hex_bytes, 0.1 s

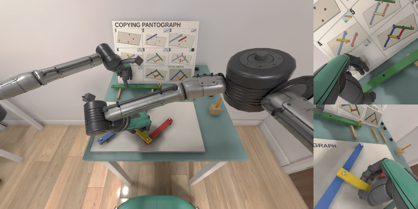R -74 433 243, -2 100 0, 71 1 70, 15, tips 15 30 124, 24 60 125, 6 60 125, -10 40 62, -19 36 59. L -145 417 502, 0 100 0, -4 0 -100, 50, tips 14 -14 125, 23 -80 126, 6 -79 126, -10 -40 66, -21 -39 59. Base. Head 0 40. Camera 473, 0 77 64, 100 0 0

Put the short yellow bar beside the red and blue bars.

800800800800800800FFE8008008008008008008008008008008008008008008007F380084080080080093B800800800800800800800800800800800800800800800800800800800800
